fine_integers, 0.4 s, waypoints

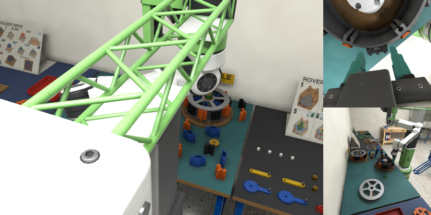R 391 392 114, 0 0 -100, -57 -82 0, 54. Base. Camera -443 -203 984, 73 31 -60, 39 -92 0
39109,39229,11444,-29929,9463,9,5379,0,0,0

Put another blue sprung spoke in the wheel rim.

42516,33541,14756,-29364,11228,32,3779,-3,0,1
